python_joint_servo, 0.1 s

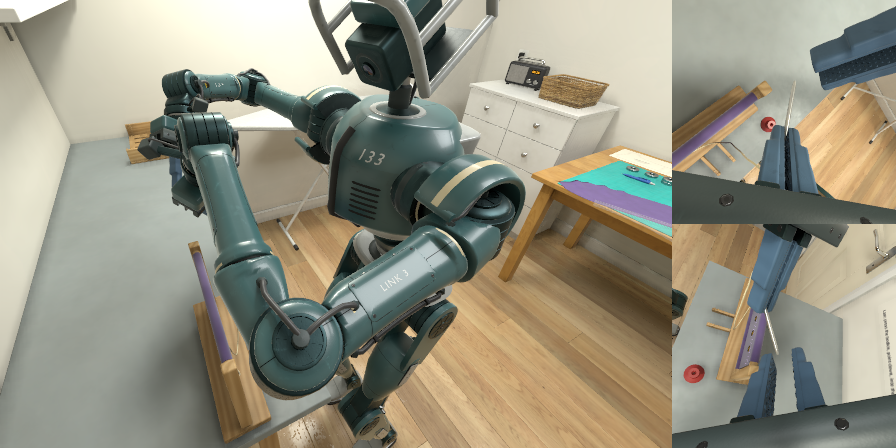R joints 102 75 -84 123 -62 60 -74, 403 -174 359, 25 66 -70, 77 30 56, 17. L joints 85 13 -65 106 -93 82 43, 376 -104 340, 6 -53 -85, -76 -57 30, 2. Torso joints 439. Base. Camera 413 451 685, -40 -69 -60, -87 48 3
right.servo_j([1.777, 1.307, -1.472, 2.152, -1.085, 1.043, -1.292])
right.gripper.move(0.017)
left.servo_j([1.475, 0.226, -1.139, 1.855, -1.630, 1.436, 0.749])
left.gripper.move(0.002)
torso.move(0.439)
base.move(0.000, 0.000, 0.000)

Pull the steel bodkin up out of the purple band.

right.servo_j([1.729, 1.192, -1.482, 2.055, -1.056, 1.057, -1.412])
left.servo_j([1.453, 0.293, -1.202, 2.006, -1.749, 1.438, 0.961])
left.gripper.move(0.000)
